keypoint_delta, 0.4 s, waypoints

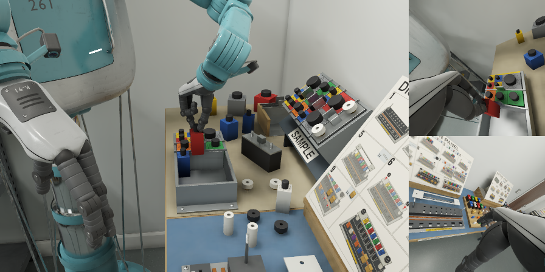R -147 240 302, 0 100 0, 77 0 -64, 96, tips 15 -12 123, 21 106 124, 4 106 125. L -23 364 760, 0 100 1, 76 0 -65, 2, tips 16 -34 124, 16 -59 125, 7 -45 64. Base. Camera 512, 0 46 89, 100 1 0

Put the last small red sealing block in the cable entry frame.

R500500500 L499514502495501504502500499t502485495i503514495m500500500 B500500500
